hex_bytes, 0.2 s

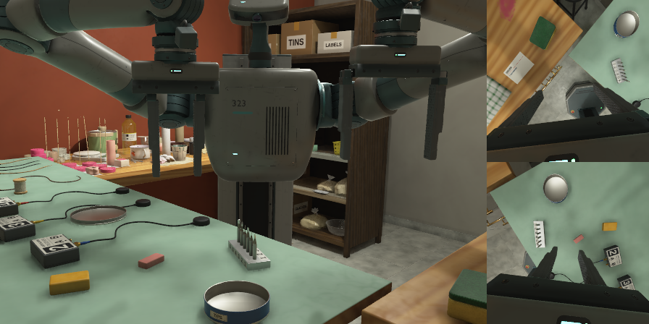R -105 132 682, -1 100 0, -98 -1 -18, 53. L 235 105 696, 0 100 0, -100 0 -3, 128. Camera 1184, 0 17 98, 100 -1 0

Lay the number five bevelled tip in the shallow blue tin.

7CB5EF8E47F97FF736AFD800800800800800800000
